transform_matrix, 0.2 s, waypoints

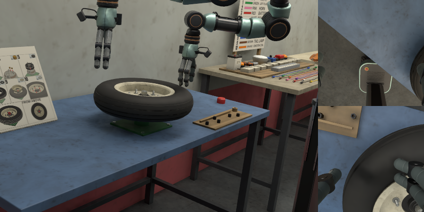R 353 -326 186, 0 0 -100, 38 92 0, 74, tips 0 -51 146, 12 40 147, -12 41 147. L 637 90 314, 0 0 -100, 0 -100 0, 126, tips 0 75 145, 12 -74 147, -12 -74 147. Base. Camera 506 1303 528, -3 -96 -27, -100 1 9
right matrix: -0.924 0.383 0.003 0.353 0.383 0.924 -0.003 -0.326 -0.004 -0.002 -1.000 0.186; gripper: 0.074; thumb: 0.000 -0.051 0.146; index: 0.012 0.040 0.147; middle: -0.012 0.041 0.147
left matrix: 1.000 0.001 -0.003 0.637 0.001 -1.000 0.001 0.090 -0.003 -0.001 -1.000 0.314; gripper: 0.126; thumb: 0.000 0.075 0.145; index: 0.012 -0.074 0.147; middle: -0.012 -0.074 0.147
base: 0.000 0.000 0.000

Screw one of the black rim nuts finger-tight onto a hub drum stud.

right matrix: -0.930 0.367 0.002 0.321 0.367 0.930 -0.002 -0.347 -0.003 -0.001 -1.000 0.186; gripper: 0.056; thumb: 0.000 -0.042 0.146; index: 0.012 0.028 0.147; middle: -0.012 0.029 0.147
left matrix: 1.000 0.001 -0.002 0.637 0.001 -1.000 0.003 0.090 -0.002 -0.003 -1.000 0.314
